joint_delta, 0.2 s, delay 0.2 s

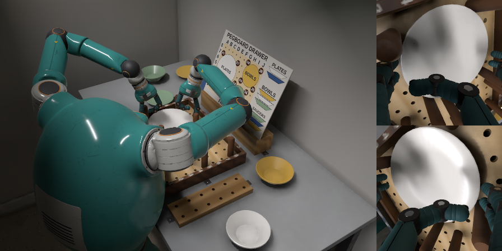R joints 82 30 -58 75 -81 91 -68, 460 11 104, -27 29 -92, 56 -73 -39, 28, tips 0 23 112, 12 67 148, -12 68 148. L joints 98 65 -90 127 -100 53 34, 403 88 105, 22 -31 -92, 57 -72 39, 26, tips 0 -23 112, 12 -66 150, -12 -67 149. Torso joints 483. Base. Camera -543 -632 974, 67 41 -62, 51 -86 -2

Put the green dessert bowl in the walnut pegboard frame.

R524506512502518521512499t500500498i502500500m500500500 L525514521502548520482501t500501499i500500500m502500500 B500500500
